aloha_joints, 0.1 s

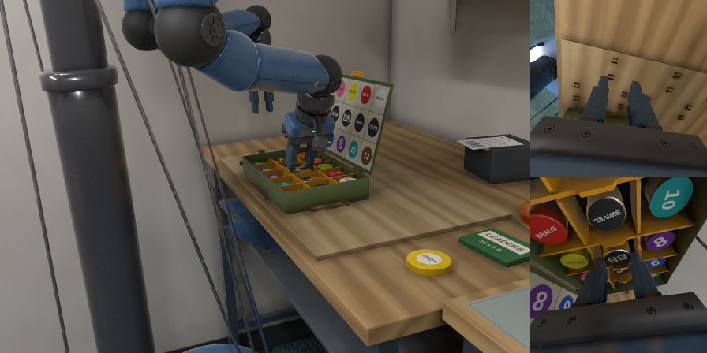R joints -31 -13 91 29 -67 -69, 296 29 66, -4 50 -87, -100 -2 3, 34. L joints 26 -16 112 0 -96 -112, 309 325 136, 0 0 -100, 100 6 0, 29. Torso joints 837. Base. Camera -80 -958 376, 27 91 -31, 95 -31 -6
[0.445, -0.284, 1.961, 0.000, -1.678, -1.956, 0.31, -0.534, -0.221, 1.591, 0.510, -1.170, -1.201, 0.36, 0.837, 0.000, 0.000, 0.000]

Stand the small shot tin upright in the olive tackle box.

[0.445, -0.283, 1.960, 0.000, -1.678, -1.956, 0.31, -0.552, -0.234, 1.590, 0.494, -1.121, -1.204, 0.35, 0.837, 0.000, 0.000, 0.000]
